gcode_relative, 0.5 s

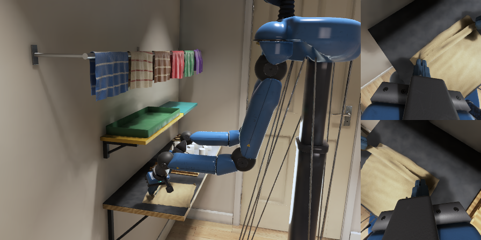R 566 -71 820, 43 35 -83, 69 -72 6, 2. L 569 133 819, 42 -36 -83, -71 -70 -6, 2. Base. Camera 106 1441 1468, 24 -95 -22, -97 -25 2

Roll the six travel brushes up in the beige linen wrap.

T1 G91 G1 X-4.3 Y0.3 Z-19.1 A0.0 B3.1 C0.0 S1.5
T2 G91 G1 X-3.7 Y-0.4 Z-18.9 A-0.1 B3.2 C-0.1 S1.3
